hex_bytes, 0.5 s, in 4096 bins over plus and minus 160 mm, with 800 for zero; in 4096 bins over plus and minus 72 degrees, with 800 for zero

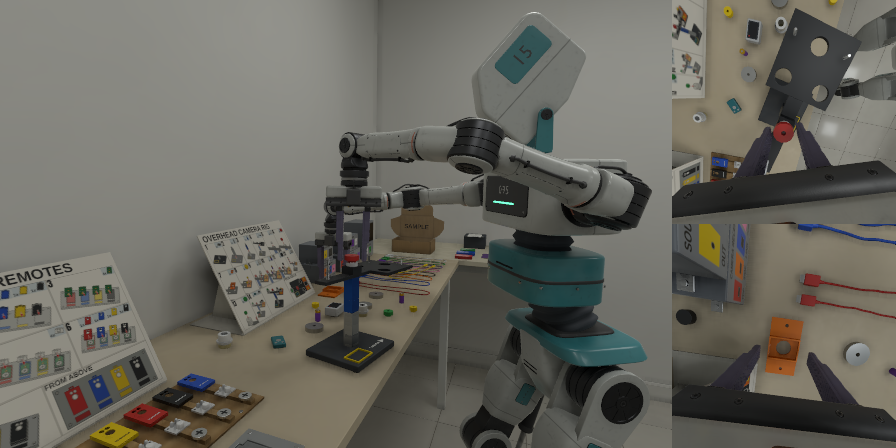R -9 369 1424, 0 100 0, 92 0 -40, 86. L 38 190 930, -3 100 -5, 100 2 -7, 45. Base. Camera 429, 0 12 99, 100 0 0

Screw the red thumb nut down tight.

80080080080080080053F7FF7FF8007F780319DA60800800800
